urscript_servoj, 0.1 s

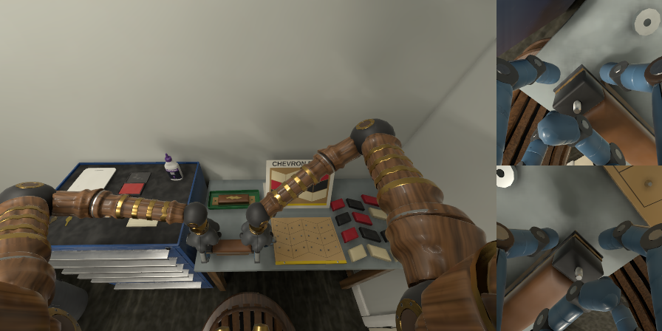R joints 23 87 -131 128 59 -61 -64, 394 -53 65, 0 0 -100, -100 3 0, 70, tips 0 -45 179, 43 0 178, 0 45 179, 25 0 114. L joints 50 76 -127 132 53 -74 -89, 404 157 67, 0 0 -100, 100 -3 0, 70, tips 0 45 179, 43 0 179, 0 -44 179, 26 0 113. Torso joints 443. Base. Camera 117 -3 887, 68 -4 -73, -6 -100 0
servoj([0.4033, 1.5135, -2.2911, 2.2336, 1.0291, -1.0699, -1.1190]) # right
rq_move(163) # right
set_thumb([0.000, -0.045, 0.179]) # right
set_index([0.043, 0.000, 0.178]) # right
set_middle([0.000, 0.045, 0.179]) # right
set_ring([0.025, 0.000, 0.114]) # right
servoj([0.8695, 1.3287, -2.2220, 2.3024, 0.9309, -1.2900, -1.5611]) # left
rq_move(164) # left
set_thumb([0.000, 0.045, 0.179]) # left
set_index([0.043, 0.000, 0.179]) # left
set_middle([0.000, -0.044, 0.179]) # left
set_ring([0.026, 0.000, 0.113]) # left
set_torso([0.443])
set_base([0.000, 0.000, 0.0000])

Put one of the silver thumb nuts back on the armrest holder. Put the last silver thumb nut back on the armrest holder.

servoj([0.4125, 1.5538, -2.2542, 2.2742, 1.0707, -1.0852, -1.1186]) # right
set_index([0.042, 0.000, 0.178]) # right
set_ring([0.026, 0.000, 0.113]) # right
servoj([0.8725, 1.3621, -2.1818, 2.3452, 0.9734, -1.3120, -1.5511]) # left
set_index([0.042, 0.000, 0.178]) # left
